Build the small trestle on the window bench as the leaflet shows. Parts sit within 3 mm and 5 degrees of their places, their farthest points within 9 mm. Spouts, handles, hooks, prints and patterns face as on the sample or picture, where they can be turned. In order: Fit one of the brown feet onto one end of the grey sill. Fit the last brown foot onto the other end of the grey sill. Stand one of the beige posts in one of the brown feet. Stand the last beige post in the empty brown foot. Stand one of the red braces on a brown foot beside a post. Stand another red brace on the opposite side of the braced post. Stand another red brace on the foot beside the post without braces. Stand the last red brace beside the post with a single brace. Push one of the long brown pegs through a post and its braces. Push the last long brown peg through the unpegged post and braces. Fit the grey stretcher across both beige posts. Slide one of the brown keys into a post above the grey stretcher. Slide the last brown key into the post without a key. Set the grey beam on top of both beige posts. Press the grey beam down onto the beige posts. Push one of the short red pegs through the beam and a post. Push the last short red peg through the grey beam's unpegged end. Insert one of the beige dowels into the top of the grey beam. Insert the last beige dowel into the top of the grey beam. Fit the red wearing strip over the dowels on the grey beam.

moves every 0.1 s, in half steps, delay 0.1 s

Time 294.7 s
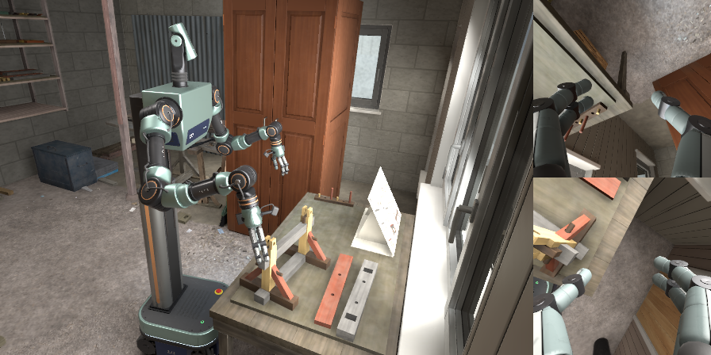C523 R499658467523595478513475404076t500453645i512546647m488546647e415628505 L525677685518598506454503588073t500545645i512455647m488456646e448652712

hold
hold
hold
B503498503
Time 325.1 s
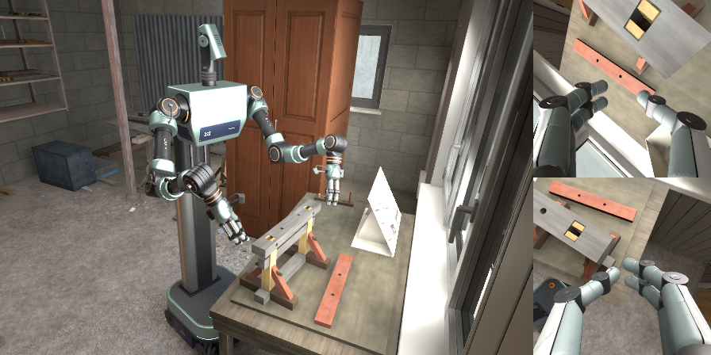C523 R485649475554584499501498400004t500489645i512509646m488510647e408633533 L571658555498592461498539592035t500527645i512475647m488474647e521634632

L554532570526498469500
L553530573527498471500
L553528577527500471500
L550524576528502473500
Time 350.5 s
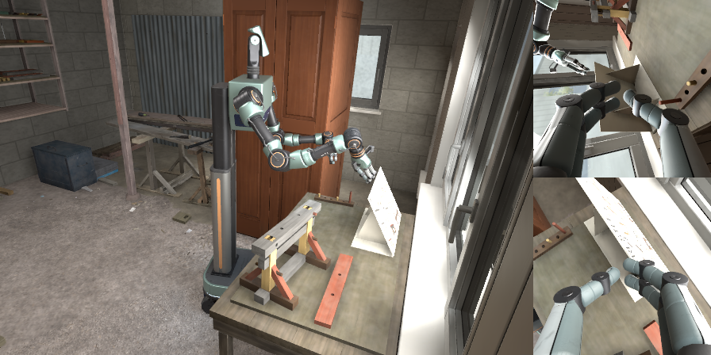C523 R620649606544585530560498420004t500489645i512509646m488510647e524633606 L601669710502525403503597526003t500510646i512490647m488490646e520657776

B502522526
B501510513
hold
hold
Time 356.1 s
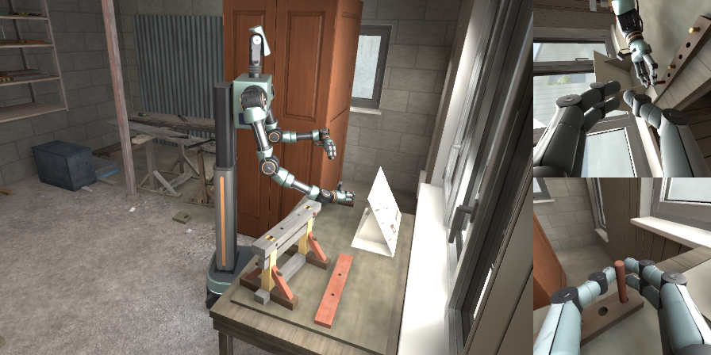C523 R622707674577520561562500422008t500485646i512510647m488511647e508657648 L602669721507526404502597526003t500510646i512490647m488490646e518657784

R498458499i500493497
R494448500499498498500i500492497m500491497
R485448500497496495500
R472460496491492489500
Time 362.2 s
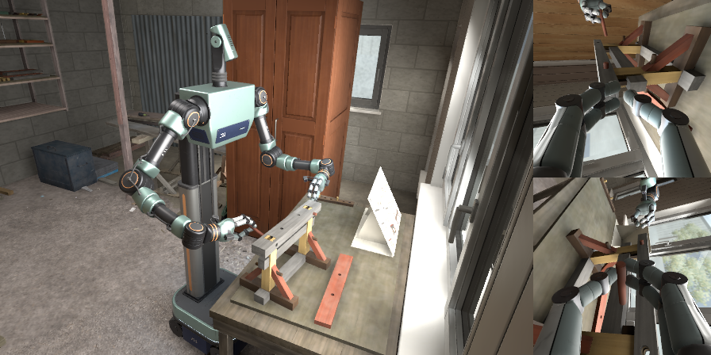C523 R488670522577522560524403504006t500487645i512510647m488510647e384632535 L555669584460526412514596522003t500510646i512490647m488490646e512657680

R472484457477488487500
R480486466481490490500
R498490472488494492500
R512494479
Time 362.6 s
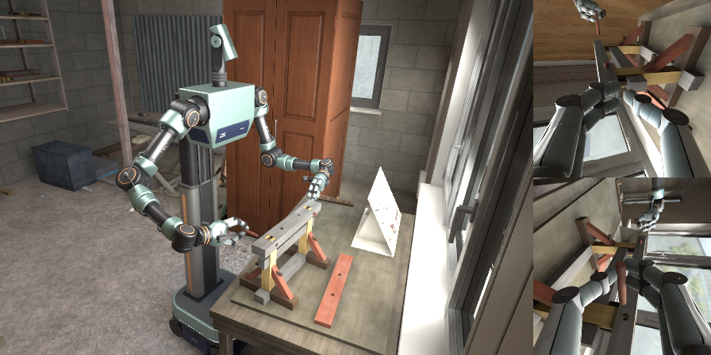C523 R482667513574524563514403521006t500487645i512510647m488510647e386629530 L555669584460526412514596522003t500510646i512490647m488490646e512657680

R512496491498500498500
R506498499
hold
hold
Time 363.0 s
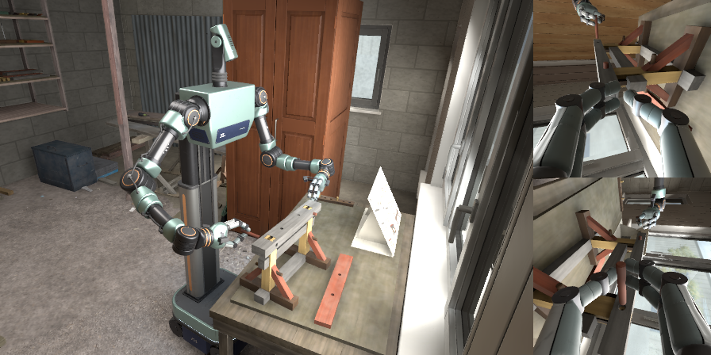C523 R485667510574525562513403523006t500487645i512510647m488510647e389631530 L555669584460526412514596522003t500510646i512490647m488490646e512657680

hold
hold
R504498499
R507498494
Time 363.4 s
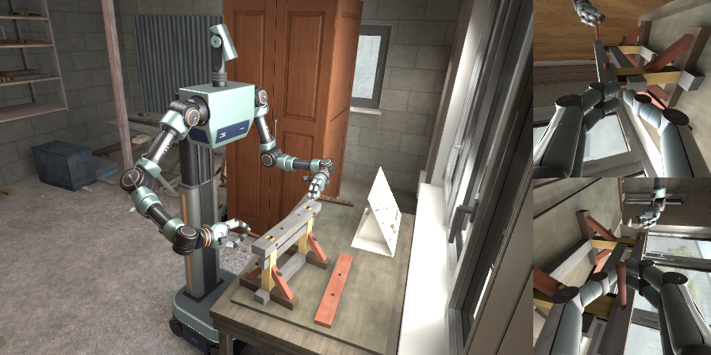C523 R485667510574525562513403523006t500487645i512510647m488510647e389631530 L555669584460526412514596522003t500510646i512490647m488490646e512657680

R507498494500500502500
R507500496
R506498499
R506498501
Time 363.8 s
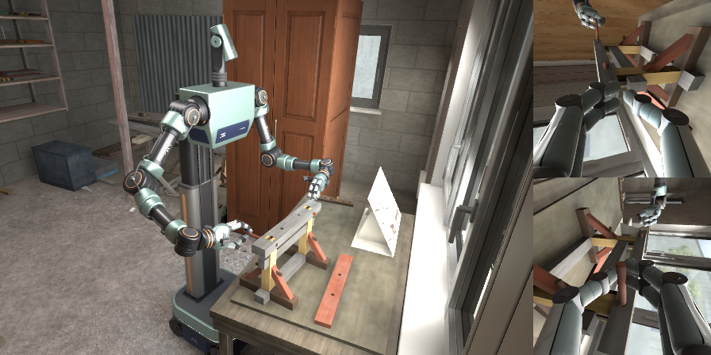C523 R487667509574525563514403522006t500487645i512510647m488510647e392632530 L555669584460526412514596522003t500510646i512490647m488490646e512657680

R506498501
R508498500
R508498498
R507498496
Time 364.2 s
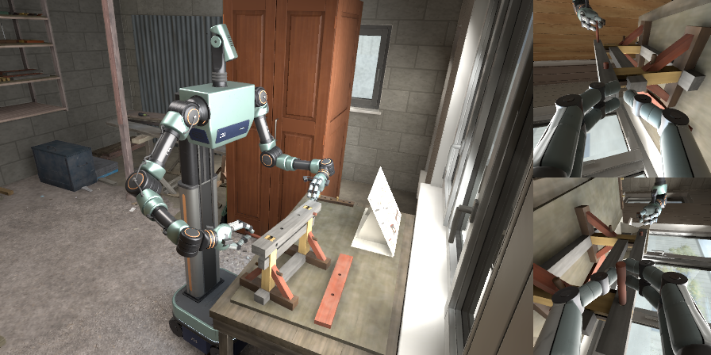C523 R488667508574525563514403522006t500487645i512510647m488510647e394634530 L555669584460526412514596522003t500510646i512490647m488490646e512657680

hold
hold
hold
hold
R506498499
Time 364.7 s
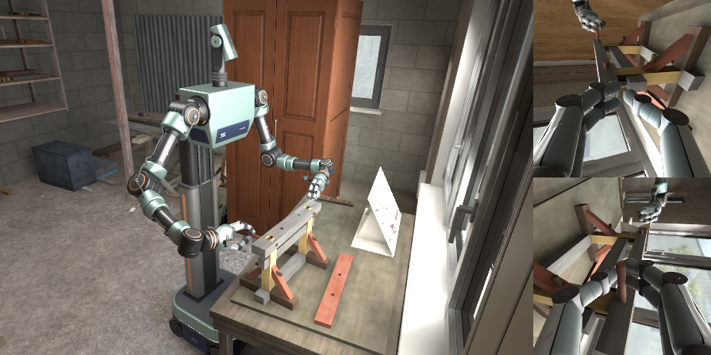C523 R489667508574525563514403522006t500487645i512510647m488510647e395634530 L555669584460526412514596522003t500510646i512490647m488490646e512657680

R513498495
R515498493
R515498493
R514496491
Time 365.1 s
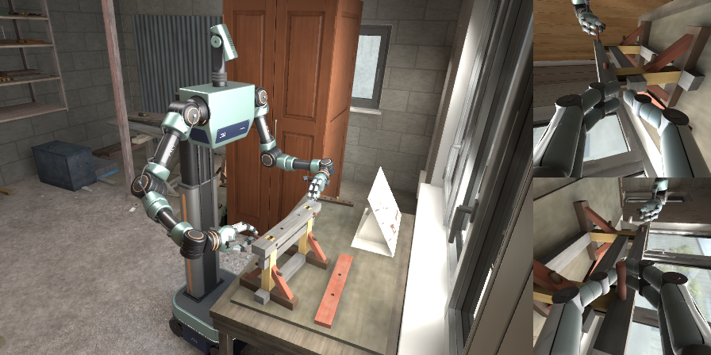C523 R492667506574525563514403522006t500487645i512510647m488510647e399636529 L555669584460526412514596522003t500510646i512490647m488490646e512657680

R515496493
R515498493
R511498493
R507498496
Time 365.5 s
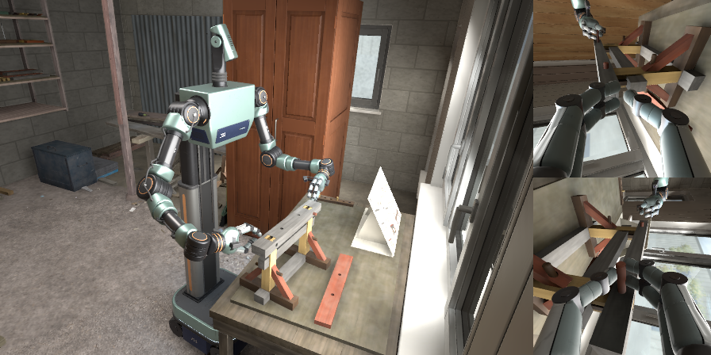C523 R495667503574525563514403522006t500487645i512510647m488510647e404637529 L555669584460526412514596522003t500510646i512490647m488490646e512657680

hold
hold
hold
Rt500505498i500496498m500495498
Rt500499500i500499500m500499500
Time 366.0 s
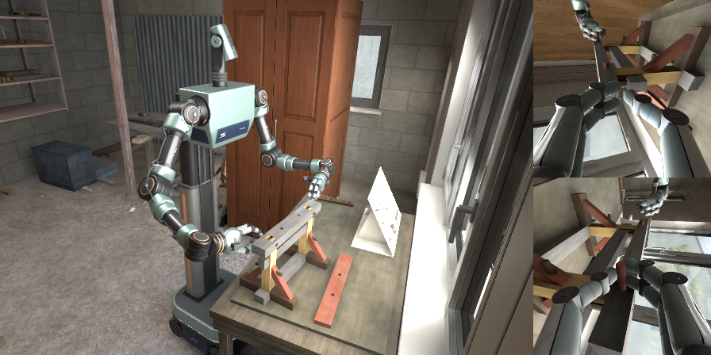C523 R495667503574525562514403522006t500487645i512510647m488510647e405637529 L555669584460526412514596522003t500510646i512490647m488490646e512657680

Rt500499500i500502500m500502500
Rt500498500i500503500m500503500
Rt500497500i500504500m500504500
Rt500494500i500508500m500508500
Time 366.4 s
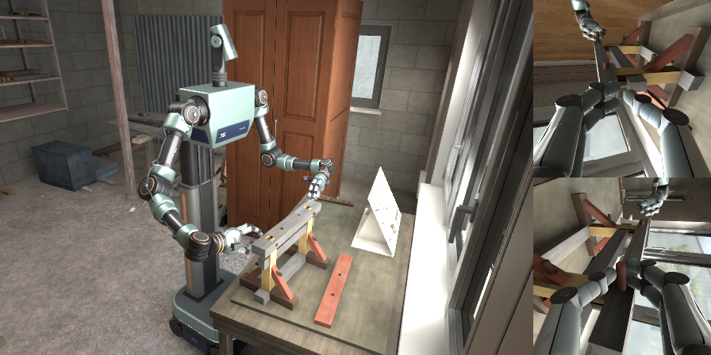C523 R495667503574525562514404522011t500484646i512512647m488512647e405637529 L555669584460526412514596522003t500510646i512490647m488490646e512657680

Rt500496500m500506500
hold
Ri500502500
hold
R494498508
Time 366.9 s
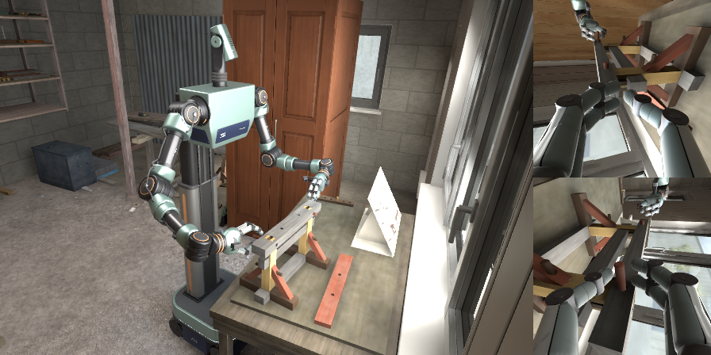C523 R495667503574525562514404522022t500480646i512519647m488519647e405637529 L555669584460526412514596522003t500510646i512490647m488490646e512657680

R483502514
R473506518
R468508520
R468508522t500505500i500495500m500494500
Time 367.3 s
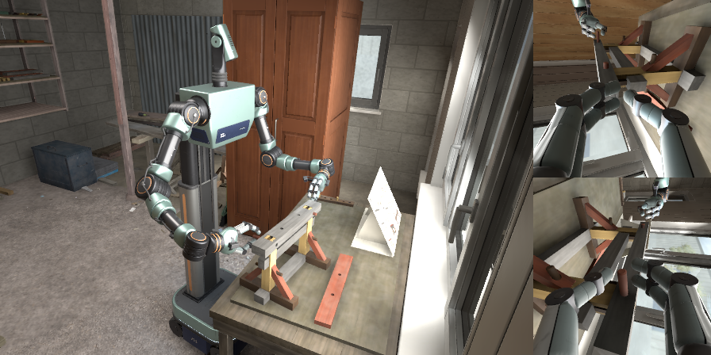C523 R492668506574525562514404522022t500480646i512519647m488519647e398636530 L555669584460526412514596522003t500510646i512490647m488490646e512657680

R472508521
R479504515t500505500i500494500m500493500
Rt500505500i500494500m500494499
R502498500t500504499i500497499
